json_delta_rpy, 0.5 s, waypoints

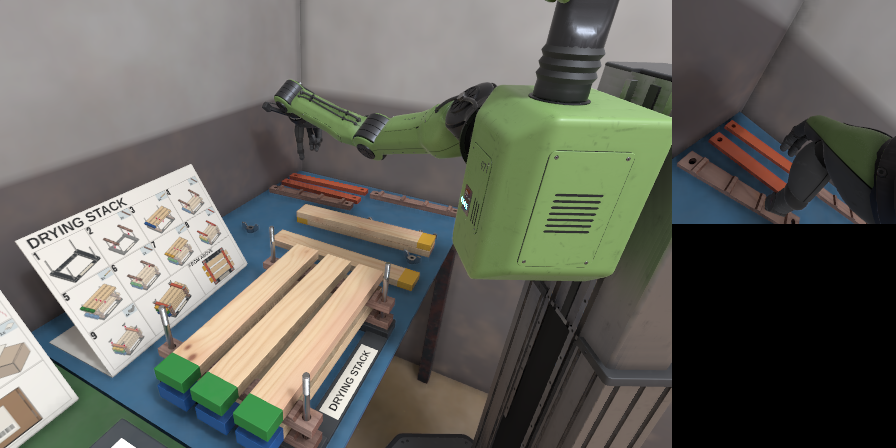R 401 -724 172, -6 -2 -100, -42 -90 4, 65, tips 15 7 125, 23 87 126, 6 87 126, -10 40 66. Base. Camera 327 504 609, -2 -87 -50, -100 0 3

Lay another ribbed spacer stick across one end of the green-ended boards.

{"arm": {"position": {"x": 0.3, "y": -1.6, "z": -26.5}, "rotation": {"roll": 0.0, "pitch": 0.2, "yaw": -0.1}, "grip": 0.51, "thumb": {"thumb_x": 0.0, "thumb_y": 6.0, "thumb_z": 0.0}, "index": {"index_x": 0.0, "index_y": -6.0, "index_z": 0.0}, "middle": {"middle_x": 0.0, "middle_y": -7.0, "middle_z": 0.0}, "ring": {"ring_x": 0.0, "ring_y": 0.1, "ring_z": -0.4}}, "base": {"forward": -0.4, "left": 0.0, "turn_left": 0.0}}
